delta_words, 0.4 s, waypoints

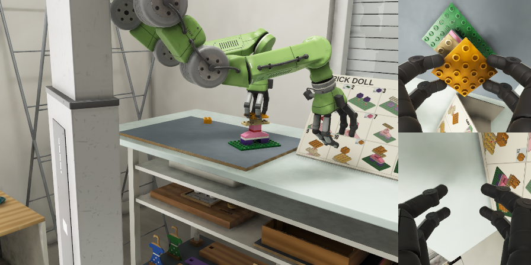R 395 293 1115, 38 92 14, 81 -40 43, 44, tips 18 -30 147, 18 30 146, -18 30 146, -18 -30 146. L 203 300 1403, -1 100 5, 37 -4 93, 52, tips 19 35 137, 18 -33 134, -18 -32 134, -18 34 134. Base. Camera 416, 0 25 97, 100 -2 0

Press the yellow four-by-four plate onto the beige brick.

R right 1 down 1 away 1 tipaway 0 open 1t500500500i500500500m500500500r500500500 L away 1 tipnear 1 tipleft 1 open 3t500502502i500498503m500498503r500502503 B501499500
